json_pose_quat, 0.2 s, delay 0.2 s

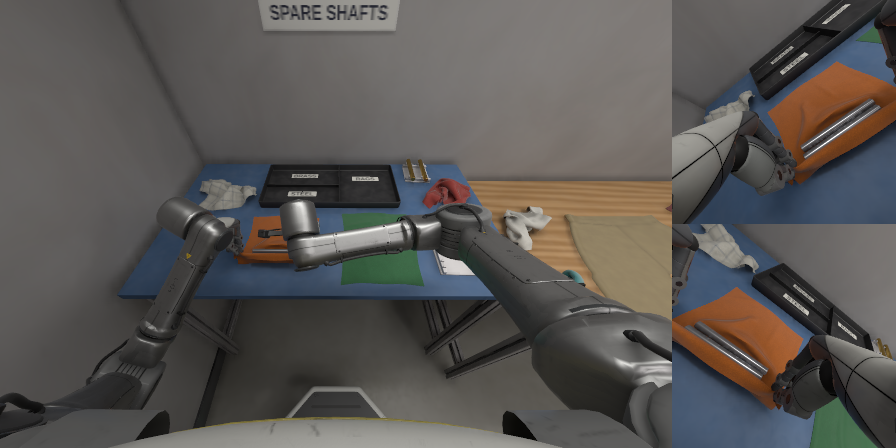R 530 94 63, -16 0 -99, 99 -1 -16, 0, tips 17 43 133, 25 53 135, 5 51 135, -11 52 132. L 534 306 63, -16 0 -99, -99 1 16, 0, tips 17 -42 133, 26 -52 135, 8 -51 135, -11 -51 131. Base. Head 0 48. Camera 134 2 629, 67 0 -75, 0 -100 0
{"right": {"position": [0.530, 0.094, 0.063], "rotation": [0.055, -0.707, -0.702, 0.058], "gripper": 0.000, "thumb": [0.017, 0.043, 0.133], "index": [0.025, 0.053, 0.135], "middle": [0.005, 0.051, 0.135], "ring": [-0.011, 0.052, 0.132]}, "left": {"position": [0.534, 0.306, 0.063], "rotation": [0.057, 0.703, -0.707, -0.056], "gripper": 0.000, "thumb": [0.017, -0.042, 0.133], "index": [0.026, -0.052, 0.135], "middle": [0.008, -0.051, 0.135], "ring": [-0.011, -0.051, 0.131]}, "base": [0.000, 0.000, 0.000], "head": [0.001, 0.838]}

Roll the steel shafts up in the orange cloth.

{"right": {"position": [0.552, 0.094, 0.053], "rotation": [0.083, -0.705, -0.700, 0.083], "thumb": [0.021, 0.076, 0.114], "index": [0.018, 0.030, 0.123], "middle": [0.005, 0.039, 0.128]}, "left": {"position": [0.556, 0.306, 0.054], "rotation": [0.084, 0.700, -0.704, -0.083], "thumb": [0.021, -0.078, 0.114], "index": [0.018, -0.030, 0.123], "middle": [0.006, -0.040, 0.129], "ring": [-0.011, -0.051, 0.132]}}
